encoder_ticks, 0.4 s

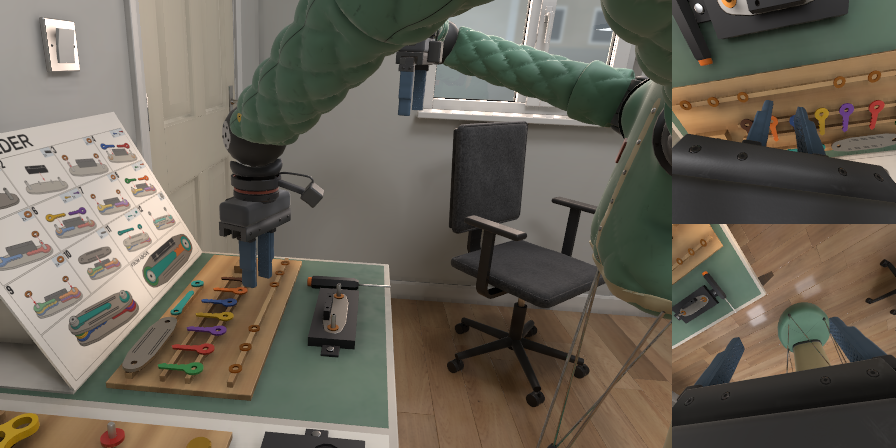R joints 105 22 -79 118 -71 97 -81, 537 84 1114, 0 0 -100, 0 -100 0, 110. L joints -45 124 31 115 104 -63 36, 684 406 881, 0 0 -100, 13 99 0, 29. Torso joints 563. Base. Camera 359 993 1190, 31 -89 -32, -94 -34 4
3240,2300,1145,3394,1245,3157,1123,110,1532,3459,2395,3352,3232,1331,2453,29,563,0,0,2048

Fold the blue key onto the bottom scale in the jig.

3240,2300,1146,3394,1246,3157,1124,110,1513,3485,2378,3290,3259,1358,2653,29,563,0,0,2048
